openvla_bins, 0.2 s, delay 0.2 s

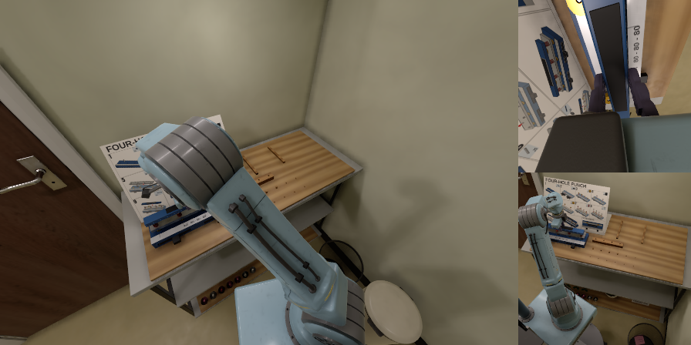R -260 96 650, 8 67 73, 52 60 -60, 30. Head -12 45. Camera 642, 0 -71 -71

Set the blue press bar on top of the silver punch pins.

128 129 128 128 128 128 1 128 128
